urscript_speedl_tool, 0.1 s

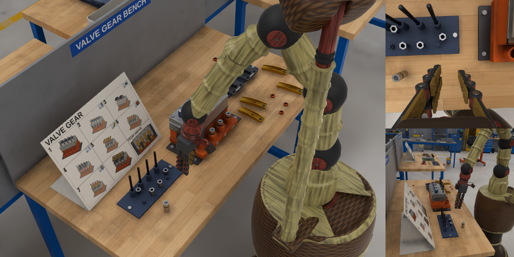R -49 1341 1116, -11 99 10, 59 -2 81, 33. Base. Camera 1451, -2 72 69, 100 2 0

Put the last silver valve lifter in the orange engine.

speedl(in_tool([-0.037, -0.236, 0.008, 0.03, 0.00, 0.01]), a=5)
rq_move(191)
set_base([0.000, 0.000, 0.00])
